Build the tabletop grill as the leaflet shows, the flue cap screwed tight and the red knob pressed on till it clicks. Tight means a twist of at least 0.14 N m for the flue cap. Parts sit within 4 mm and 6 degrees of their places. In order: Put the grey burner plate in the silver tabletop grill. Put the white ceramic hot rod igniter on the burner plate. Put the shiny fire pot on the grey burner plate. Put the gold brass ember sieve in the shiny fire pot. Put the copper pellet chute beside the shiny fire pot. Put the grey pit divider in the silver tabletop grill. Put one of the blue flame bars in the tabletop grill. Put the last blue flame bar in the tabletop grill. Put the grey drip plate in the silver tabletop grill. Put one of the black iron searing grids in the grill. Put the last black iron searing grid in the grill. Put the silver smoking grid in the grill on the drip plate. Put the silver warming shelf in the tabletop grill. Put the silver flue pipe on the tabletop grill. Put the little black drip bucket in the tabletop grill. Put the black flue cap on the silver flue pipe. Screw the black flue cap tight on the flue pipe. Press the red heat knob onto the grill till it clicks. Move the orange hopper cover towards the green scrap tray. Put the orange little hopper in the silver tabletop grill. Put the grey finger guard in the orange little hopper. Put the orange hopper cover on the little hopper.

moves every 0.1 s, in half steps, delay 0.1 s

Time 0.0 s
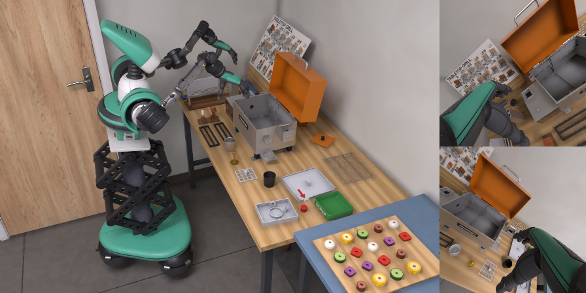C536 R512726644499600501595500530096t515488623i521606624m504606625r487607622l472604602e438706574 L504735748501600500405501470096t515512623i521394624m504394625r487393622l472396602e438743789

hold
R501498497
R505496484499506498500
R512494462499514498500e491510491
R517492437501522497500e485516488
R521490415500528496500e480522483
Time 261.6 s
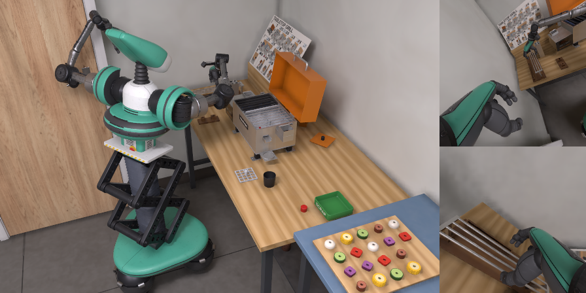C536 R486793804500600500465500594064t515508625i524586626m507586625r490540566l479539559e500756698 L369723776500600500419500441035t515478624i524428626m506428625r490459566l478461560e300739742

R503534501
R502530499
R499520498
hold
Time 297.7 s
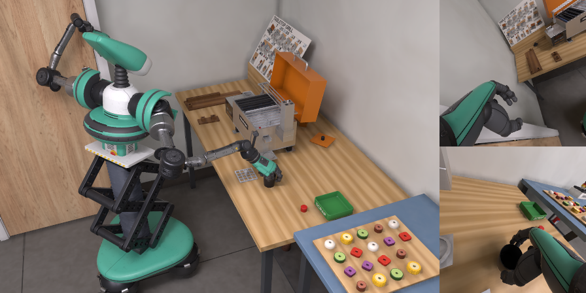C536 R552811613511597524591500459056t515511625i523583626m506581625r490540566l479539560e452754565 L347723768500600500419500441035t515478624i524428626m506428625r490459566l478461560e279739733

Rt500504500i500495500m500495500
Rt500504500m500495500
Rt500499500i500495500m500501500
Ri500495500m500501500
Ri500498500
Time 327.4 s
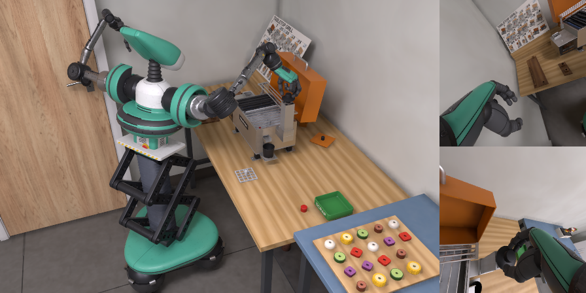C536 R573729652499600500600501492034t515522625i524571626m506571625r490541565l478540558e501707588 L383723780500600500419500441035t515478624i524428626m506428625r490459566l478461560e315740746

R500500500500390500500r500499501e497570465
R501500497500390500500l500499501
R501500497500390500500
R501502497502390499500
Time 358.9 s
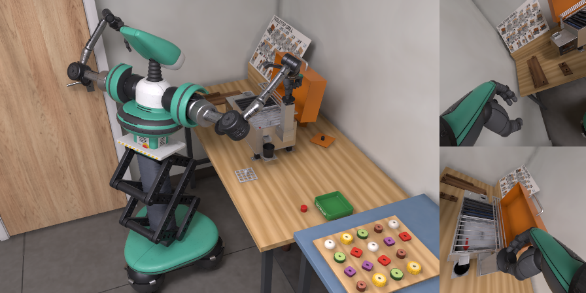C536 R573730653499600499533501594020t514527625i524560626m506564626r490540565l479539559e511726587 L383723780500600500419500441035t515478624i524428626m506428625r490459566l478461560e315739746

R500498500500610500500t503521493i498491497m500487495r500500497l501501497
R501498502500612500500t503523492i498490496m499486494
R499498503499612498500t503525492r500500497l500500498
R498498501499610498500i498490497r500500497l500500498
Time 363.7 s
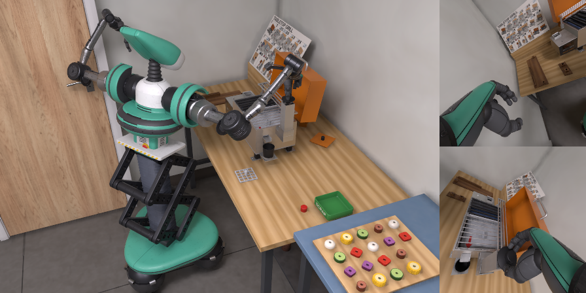C536 R573730653500600500515500599034t515523624i524571625m507571625r490540566l479539560e515728590 L383723780500600500419500441035t515478624i524428626m506428625r490459566l478461560e315739746

hold
Rt500504500i500495500m500495500
R501498502
Rt500504500i500495500m500495500
R501500502500508500500t500504500i500495500m500495500
R500500500500544500500i500495500m500495500
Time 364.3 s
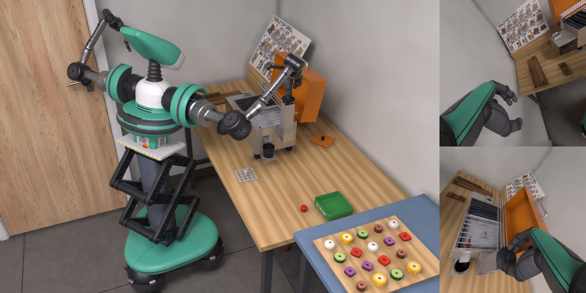C536 R573730653500600500515500599025t515526624i524566625m507566625r490540566l479539560e515728590 L383723780500600500419500441035t515478624i524428626m506428625r490459566l478461560e315739746

R498500501500584500500t500499500i500494500m500498500
R497498499500606500500t500501500i500499500
R497498499500610500500t502510498i499497499m499495498r500500499l500500499
R500500500500612500500t502519495i498493497m499491496r500500497l500500497
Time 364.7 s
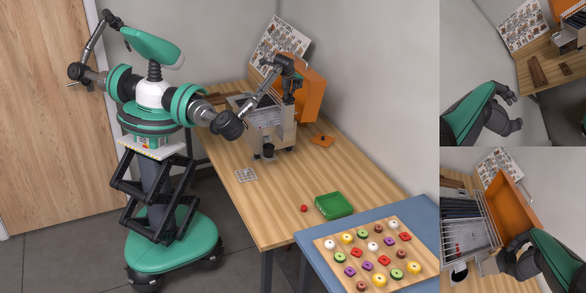C536 R573730653499600499568501574022t515526625i524561626m507565626r490540566l479539560e503721584 L383723780500600500419500441035t515478624i524428626m506428625r490459566l478461560e315739746

R501500502500610500500t503524492i498490496m499488495l501500497
R500500504500610500500t502521493i499492497m499487495r500500497
R499498503499610498500t502521493m499486494r500500497l501501497
R499498503499610498500
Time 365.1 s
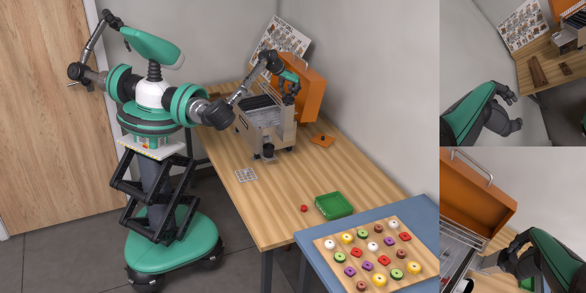C536 R573730653498600500599502513017t515530624i523558624m506565626r490540563l479539557e499710586 L383723780500600500419500441035t515478624i524428626m506428625r490459566l478461560e315739746

R501498502502610499500m500485494r500500497
R502498504502610499500r500500497l500500498
R500498504500602500500
R499498503500566500500t501520493r500501497l500500498
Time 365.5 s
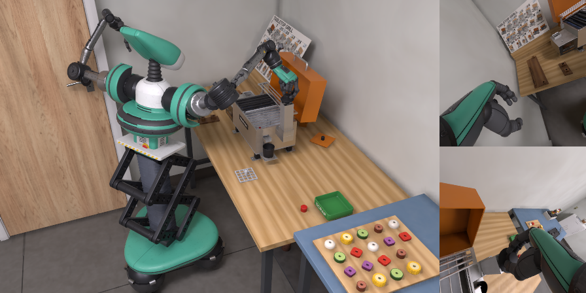C536 R573730653499600500579501439016t515530624i523557624m506565626r491540560l479540554e504695598 L383723780500600500419500441035t515478624i524428626m506428625r490459566l478461560e315739746

R498498501500526500500
R499498498t501517495i499496499m499487495l500501499
Rt500514496i499498500m500488496r499501499l500501499
Rt500510497m500491497
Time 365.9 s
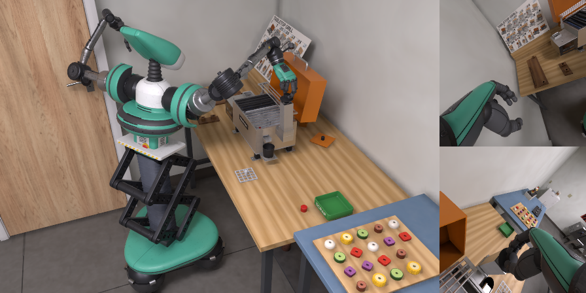C536 R573730653500600500558500418016t515530624i523557624m506565626r491541557l479540552e507691605 L383723780500600500419500441035t515478624i524428626m506428625r490459566l478461560e315739746

Rt500504499i500499499m500497499r500500499
Rt500500499i500500499m500500499r501499500l500499501
Rt500499500i500501500m500501500
Rt500499500i500502500m500502500r500500501
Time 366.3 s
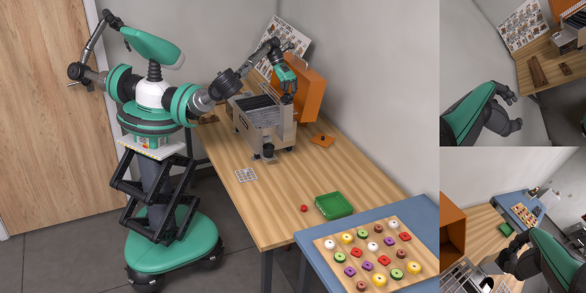C536 R573730653499600500558500418018t515528624i523558624m506566626r490541557l479541551e507691605 L383723780500600500419500441035t515478624i524428626m506428625r490459566l478461560e315739746

Rt500498500i500503500m500502500
Rt500495500i500508500m500506499r500500502l501500501
Ri500509501r500498503l500500502
Ri500508501r500499505l500499505
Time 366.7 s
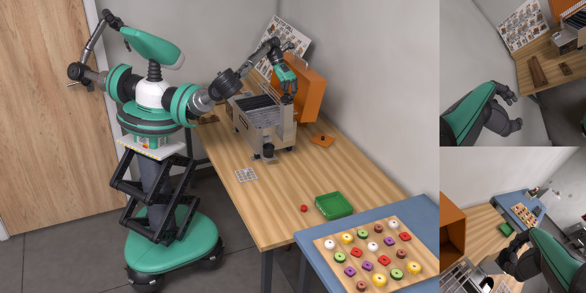C536 R573730653499600500558500418027t515525624i523564624m506570625r491541558l479540553e507691605 L383723780500600500419500441035t515478624i524428626m506428625r490459566l478461560e315739746

Ri500505501m500500501
R500500500500494500500m500499500l500500504
R499500498500456500500r499500502
R500500496500416500500r499500502l501500502
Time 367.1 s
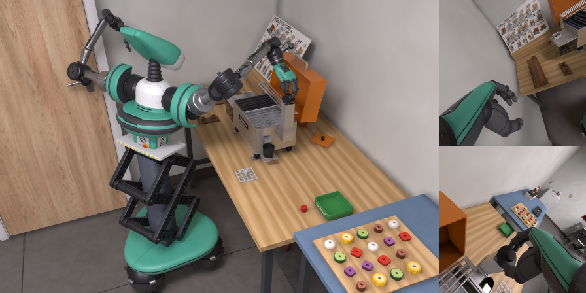C536 R573730653499600500562500421033t515523624i523571625m506572625r491540563l478539558e506693602 L383723780500600500419500441035t515478624i524428626m506428625r490459566l478461560e315739746

R500500496500396500500e468566422
R500500496500392500500r500500502
R499500498500390500500
R500500500500390500500
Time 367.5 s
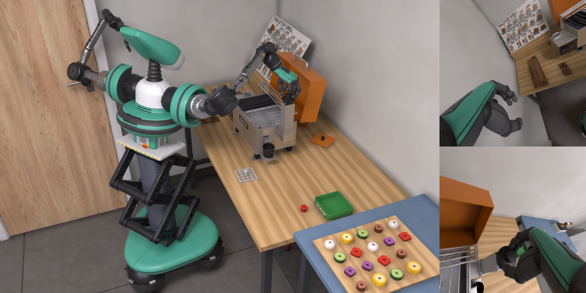C536 R573730653499600500597501474034t515522624i523571625m506571625r490540565l479539559e502703591 L383722780500600500419500441035t515478624i524428626m506428625r490459566l478461560e315739746

R502500499500390500500r500501501
R501500497500390500500
R501500497502390499500
R499500498502390499500
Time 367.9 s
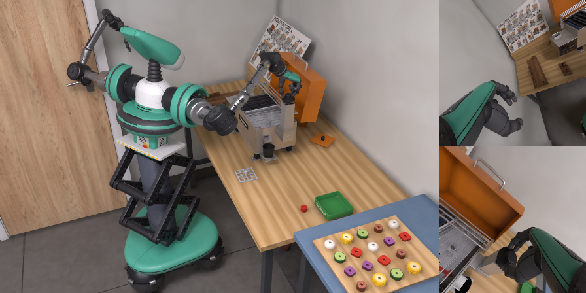C536 R573730653499600500581501559034t515522624i523571625m506571625r490540566l479539559e504722584 L383723780500600500419500441035t515478624i524428626m506428625r490459566l478461560e315739746

R500500500499390498500
R500500500499398498500
R500502500500434500500
R500502500500474500500
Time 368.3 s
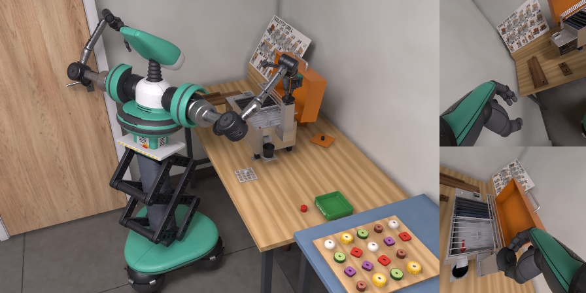C536 R573730653500600500526500596034t515522624i523571625m506571625r490540566l479539559e513727588 L383723780500600500419500441035t515478624i524428626m506428625r490459566l478461560e315739746

R499500498
hold
Rt500502500i500497500m500498500
Rt500504500i500495500m500495500
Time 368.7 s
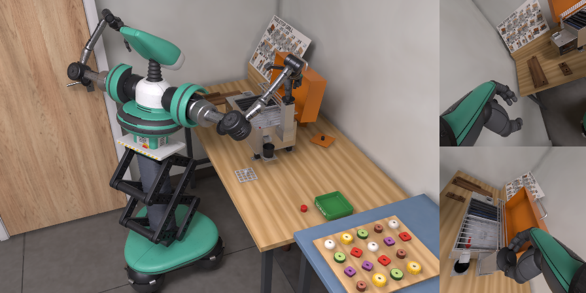C536 R573730653500600500515500599034t515522624i523571625m506571625r490540566l479539559e515728590 L383723780500600500419500441035t515478624i524428626m506428625r490459566l478461560e315739746

hold
R500498500t500503500i500495500m500495500
Rt500503500i500495500m500495500
Ri500495500m500495500
